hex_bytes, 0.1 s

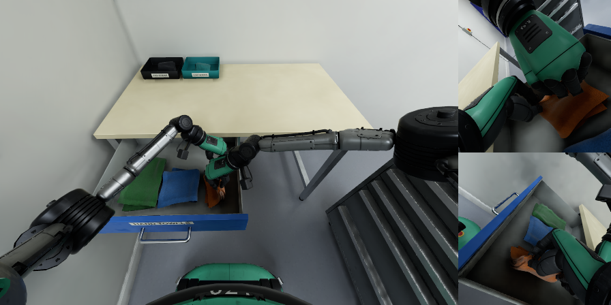R -41 537 283, 1 100 0, -100 1 0, 2, tips 14 34 124, 21 51 126, 3 52 128, -13 48 122, -27 49 109. L -42 538 384, 3 100 1, -100 3 1, 2, tips 18 -37 125, 22 -54 127, 6 -53 127, -12 -47 122, -28 -49 109. Base. Head 0 44. Camera 1297, 0 77 63, 100 0 0

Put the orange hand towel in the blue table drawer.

8017E08538538007FDFFF8008008008008008008008008008008008008008008007FA7DB85784F7F7801FFF800800800800800800800800800800800800800800800800800800800800
